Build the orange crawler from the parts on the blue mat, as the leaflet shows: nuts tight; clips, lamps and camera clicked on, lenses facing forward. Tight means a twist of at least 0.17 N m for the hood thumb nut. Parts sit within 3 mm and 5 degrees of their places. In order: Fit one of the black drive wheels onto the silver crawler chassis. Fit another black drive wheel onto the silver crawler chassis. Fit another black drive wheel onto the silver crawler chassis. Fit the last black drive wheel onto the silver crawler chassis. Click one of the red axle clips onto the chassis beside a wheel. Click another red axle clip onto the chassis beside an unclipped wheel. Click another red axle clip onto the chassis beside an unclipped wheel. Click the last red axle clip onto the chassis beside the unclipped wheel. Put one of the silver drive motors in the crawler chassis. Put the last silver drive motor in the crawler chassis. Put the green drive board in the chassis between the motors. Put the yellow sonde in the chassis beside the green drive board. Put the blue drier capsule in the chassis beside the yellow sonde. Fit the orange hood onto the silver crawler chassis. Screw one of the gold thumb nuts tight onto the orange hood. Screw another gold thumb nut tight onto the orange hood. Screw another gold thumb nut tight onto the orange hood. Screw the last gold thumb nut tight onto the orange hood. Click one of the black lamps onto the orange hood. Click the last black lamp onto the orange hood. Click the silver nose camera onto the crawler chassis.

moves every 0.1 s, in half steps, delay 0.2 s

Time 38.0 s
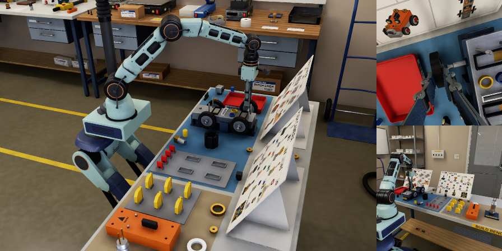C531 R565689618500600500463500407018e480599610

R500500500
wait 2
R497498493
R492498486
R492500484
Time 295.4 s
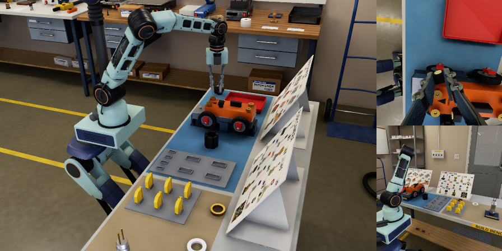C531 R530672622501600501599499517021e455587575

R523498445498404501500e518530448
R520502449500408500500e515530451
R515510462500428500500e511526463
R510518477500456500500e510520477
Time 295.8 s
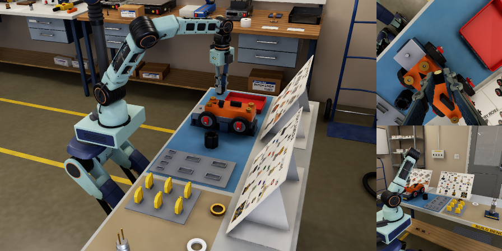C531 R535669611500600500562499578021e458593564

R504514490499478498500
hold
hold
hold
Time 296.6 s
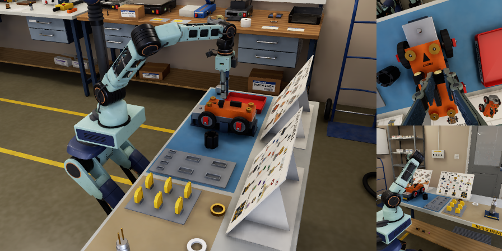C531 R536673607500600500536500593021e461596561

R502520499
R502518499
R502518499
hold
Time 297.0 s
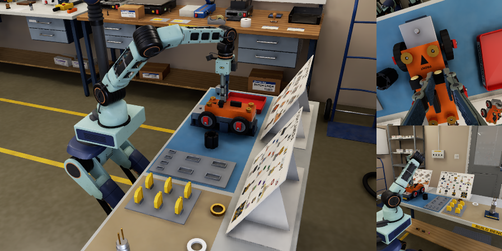C531 R536676607500600500537500593021e461597561

hold
R502506499
R502496499
R502494499
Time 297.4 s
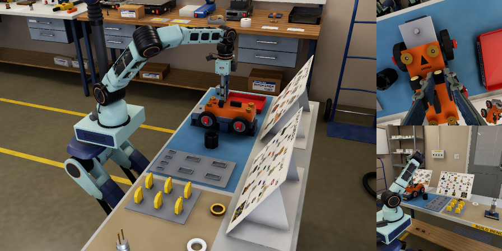C531 R536677607500600501537499593021e461597560

hold
hold
R503494501500500500510
R503494501500500500509
hold
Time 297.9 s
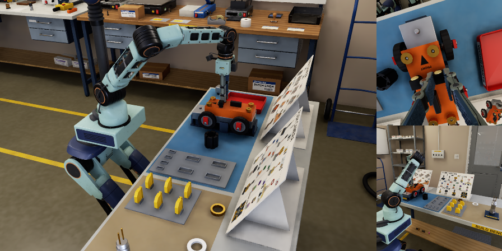C531 R536677607500600501537499593021e461597560

hold
hold
hold
R500472500
R499446507500500500505
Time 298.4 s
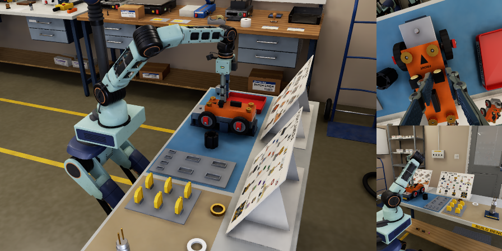C531 R537676607500600501537499593030e461597561

R499452541500502500500
R503482577498504501506
R504508597498506501500
R503524600500506500505e542516546
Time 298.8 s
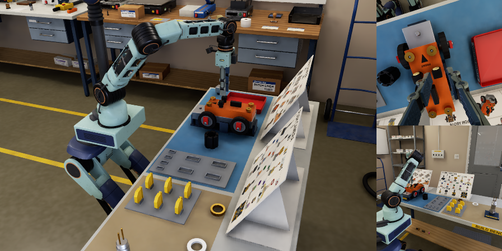C531 R537668613500600501538499593037e462595567

R503530600500506500500e544522545
R505534599500506500504
R503532598502504499500
R503532600502506499503
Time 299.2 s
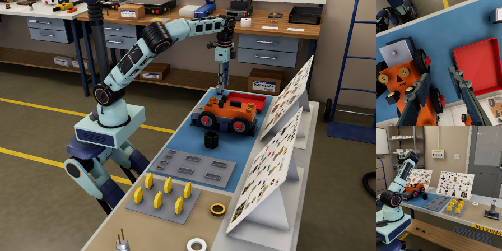C531 R537672632499600500541501591044e470598575

R503532600502506499500
R503534600501506497500
R503534600501506497500
R503534600502506499503
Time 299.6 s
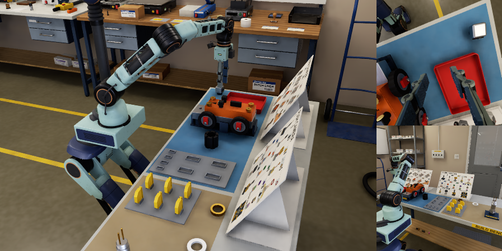C531 R537680656499600500546501589051e479605592

R503532600500504500500
R503530594500504500500e520546576
R501526579501504497500e514540563
R503520555501504497500
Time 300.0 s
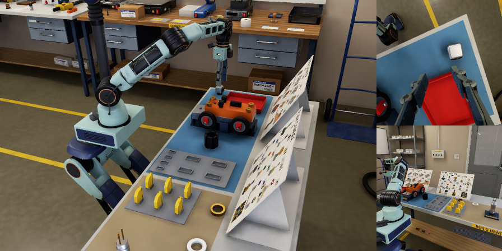C531 R538686675499600499549501587054e484611606

R500508528
hold
hold
hold
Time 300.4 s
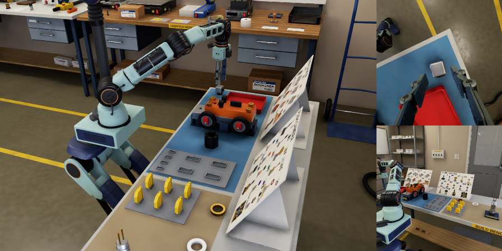C531 R538691688499600499551501586054e486618617

hold
R496516500
R494534500
R496542500502500499500
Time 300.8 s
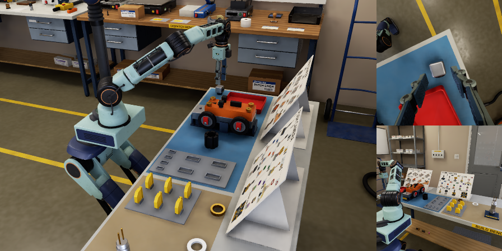C531 R538690688500600500551500586054e486618616

R497538499
R498534501
R501530502
R500518500
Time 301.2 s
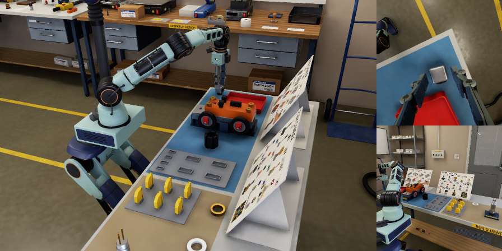C531 R537698688500600500551500586054e487619615

hold
hold
R500498500500500500460
R500500500500500500460
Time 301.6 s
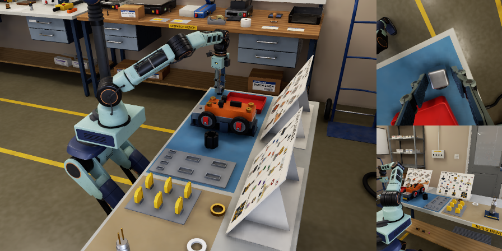C531 R536702688500600500551500586054e487620614

R500500500500500500460
R500500500500500500460
R500500500500500500490
R500500500500500500490
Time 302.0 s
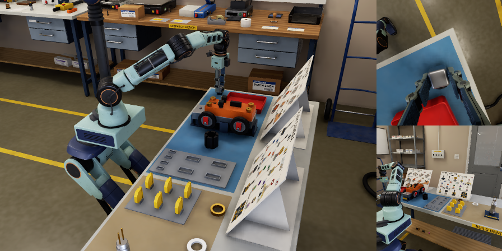C531 R536702688500600500551500586038e487620614

R500500500500500500490
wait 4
R499468498500502500500
R496438489500512500500
R483438457500548500500
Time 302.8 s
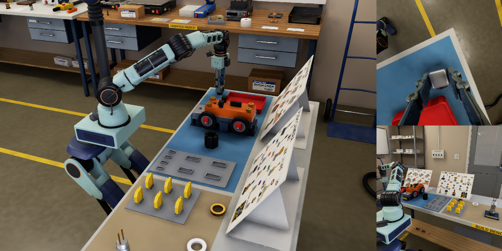C531 R536702688500600500551500586037e487619614

R471460423499584503500e469434433
R467470406501600502500e459428424
R466470404499606503500
R463468403499608503500
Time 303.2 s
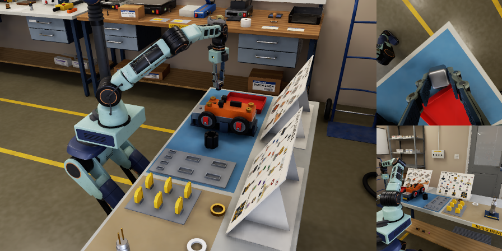C531 R533691677500600501582500557037e480606602

R464466405499606503500
R463464403499608503500
R465464406499606503500
R464464405497606503500
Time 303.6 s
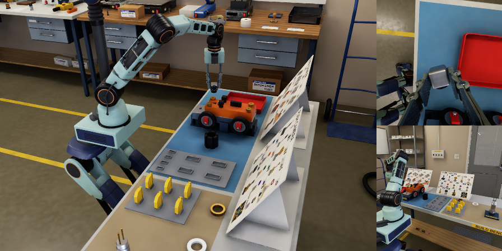C531 R526685658500600501599500489037e468593594

R464464405497606503500
R464464405498606501500
R465468406498604501500
R467484406499604503500
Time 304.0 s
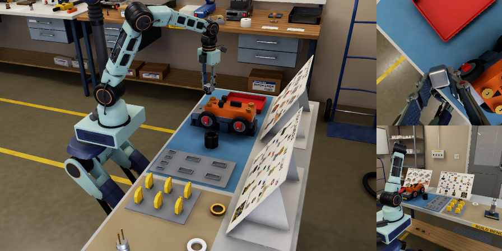C531 R519677637500600501561501421037e448581590

R468506409499602503500
R474524431498580501500
R484528455498550501500
R493520477498524501500
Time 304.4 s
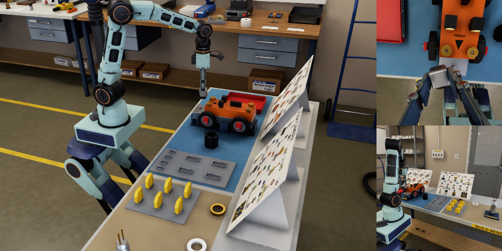C531 R511675615500600501479501402037e430574592

R497506493500508500500
hold
hold
R503508497498500501500
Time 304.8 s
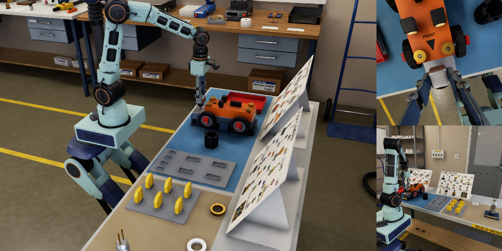C531 R510678610500600501463501407037e430574592

R501518493
R502522495
R501520497
R502524499
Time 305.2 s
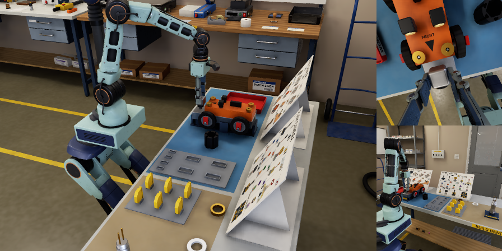C531 R510681610499600500463500407037e432575591

R502522499
hold
R502520499
hold
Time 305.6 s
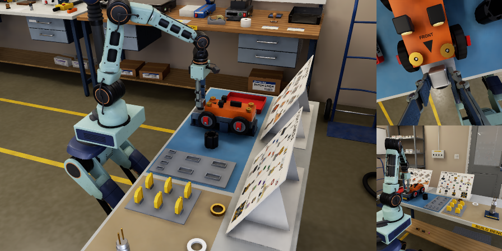C531 R509683610500600500463500407037e432575591

hold
R504506499
R504496499
R502492499
hold
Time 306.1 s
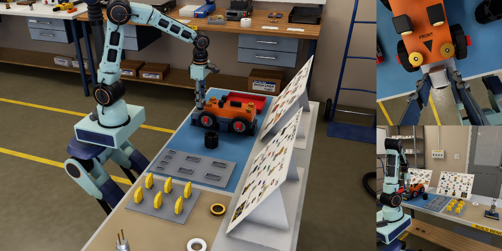C531 R509683610500600500463500407037e432575591

hold
R504494499500500500510
R504494499500500500509
hold
R498500501
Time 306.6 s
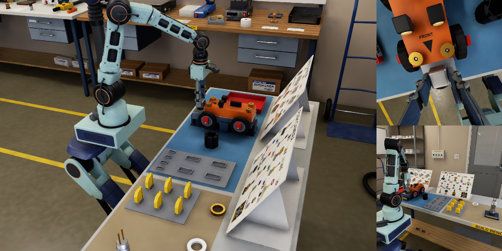C531 R510682609500600500463500407041e432575591

hold
hold
hold
R501474504498500501503
R504444511498500501516
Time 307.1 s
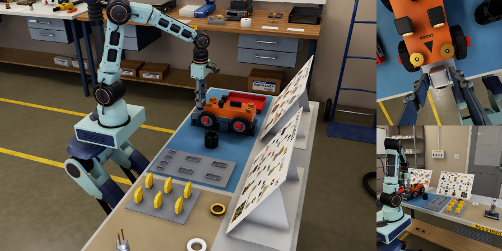C531 R510682609500600500463500407046e432575591

R509424527
R514420542500500500516
R519416548
R519420546
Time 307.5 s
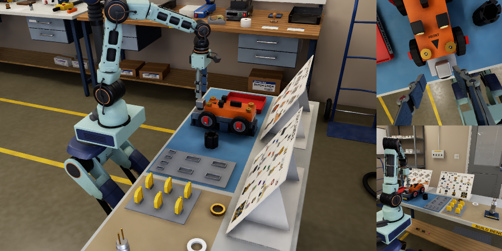C531 R512667615500600500463500407068e429574593

R515436537
R510456526
R506476515
hold
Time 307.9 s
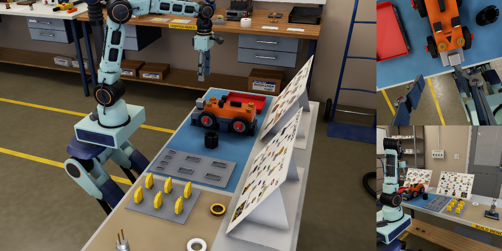C531 R515653623500600499463499407069e432575594

hold
hold
hold
hold
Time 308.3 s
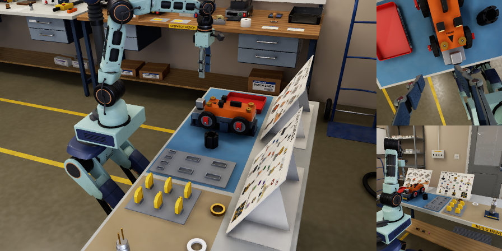C531 R515652624500600500463500407069e433575594

hold
hold
hold
hold
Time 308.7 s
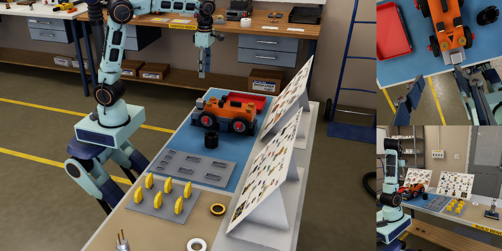C531 R515652624500600500463500407069e433575594

hold
hold
hold
hold
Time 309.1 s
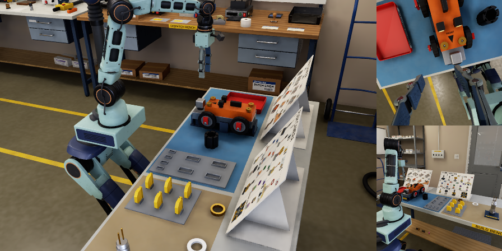C531 R515652624500600500463500407069e433575594

done
